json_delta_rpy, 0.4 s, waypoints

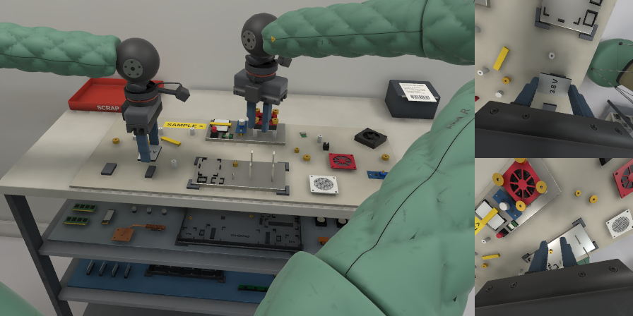R 773 -141 106, 0 1 -100, -26 -97 0, 24. L 664 88 71, 0 0 -100, -99 -14 0, 59. Camera -12 -280 569, 79 19 -58, 24 -97 1

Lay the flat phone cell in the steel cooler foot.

{"right": {"position": {"x": 84.1, "y": -60.6, "z": -10.5}, "rotation": {"roll": -0.1, "pitch": 0.0, "yaw": -29.2}}, "left": {"position": {"x": 23.9, "y": -98.3, "z": -1.2}, "rotation": {"roll": -0.2, "pitch": -0.2, "yaw": 0.0}, "grip": 0.43}}
